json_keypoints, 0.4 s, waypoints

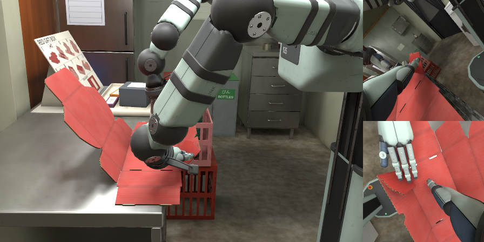R 404 -1 914, -74 -19 -64, 62 14 -77, 29, tips 46 87 62, 22 121 82, 1 137 74, -15 122 82. L 419 150 852, -6 -26 -96, 24 93 -27, 23, tips 47 -87 62, 22 -119 84, 3 -127 88, -15 -122 82. Base. Camera 426 907 1244, -3 -95 -31, -100 2 2
{"right": {"points": [493.0, 21.0, 991.1, 388.3, -4.9, 933.0, 418.8, 2.0, 895.5], "thumb": [46.1, 87.3, 62.3], "index": [22.1, 120.5, 81.8], "middle": [1.0, 137.0, 73.7], "ring": [-14.9, 122.0, 81.7]}, "left": {"points": [426.7, 181.7, 967.3, 424.2, 170.5, 845.9, 413.8, 130.4, 857.5], "thumb": [47.0, -87.5, 62.1], "index": [22.4, -119.0, 83.5], "middle": [2.9, -127.2, 88.1], "ring": [-15.3, -121.8, 81.6]}, "base": [0.0, 0.0, 0.000]}

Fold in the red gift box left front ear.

{"right": {"points": [492.8, 21.3, 981.9, 386.7, -5.3, 927.6, 413.2, 1.2, 891.4], "thumb": [46.5, 87.3, 62.8], "index": [22.0, 120.4, 81.8], "middle": [8.2, 129.2, 83.6], "ring": [-14.9, 121.3, 81.9]}, "left": {"points": [429.1, 164.6, 959.6, 425.2, 154.5, 838.2, 409.4, 116.1, 849.5], "thumb": [47.0, -87.6, 62.1], "index": [22.9, -120.1, 81.0], "middle": [3.9, -128.2, 86.0], "ring": [-15.2, -121.7, 81.6]}, "base": [-0.1, -0.1, 0.000]}
